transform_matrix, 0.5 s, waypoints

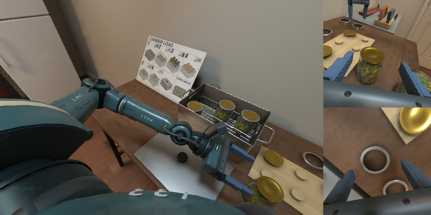R 516 -475 72, 1 1 -100, 60 80 1, 87. L 352 -70 136, 8 -96 -27, -100 -8 -1, 87. Base. Head 33 43. Camera 98 46 520, 61 40 -68, 55 -83 0
right matrix: -0.800 0.600 0.005 0.516 0.600 0.800 0.010 -0.475 0.002 0.011 -1.000 0.072; gripper: 0.087
left matrix: 0.017 -0.996 0.082 0.352 -0.265 -0.084 -0.961 -0.070 0.964 -0.006 -0.265 0.136; gripper: 0.087
base: 0.000 0.000 0.000
head: 0.583 0.750

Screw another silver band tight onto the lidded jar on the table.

right matrix: -0.800 0.600 0.005 0.516 0.600 0.800 0.010 -0.479 0.002 0.011 -1.000 0.044
left matrix: 0.017 -0.996 0.082 0.357 -0.265 -0.084 -0.961 -0.089 0.964 -0.006 -0.265 0.107
head: 0.580 0.750
